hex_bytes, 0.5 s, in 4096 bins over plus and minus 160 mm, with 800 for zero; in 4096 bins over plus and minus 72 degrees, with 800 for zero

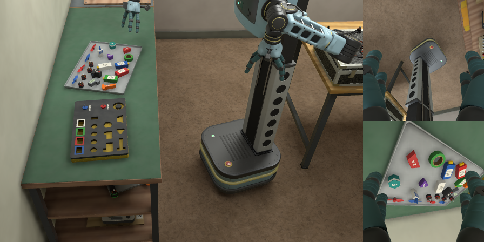R -235 1058 1779, -17 90 -40, 40 -31 -86, 112, tips 19 -66 131, 19 66 131, -19 66 131, -19 -66 131. L 342 872 1182, 0 100 0, -95 0 31, 112, tips 19 66 131, 19 -66 131, -19 -66 131, -19 66 131. Base. Camera 2046, 2 70 72, 100 -3 0

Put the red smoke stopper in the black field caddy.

68183285C8E88106BD0008008008008008008008008008008008008008027FC801800800800000800800800800800800800800800800800800800800800
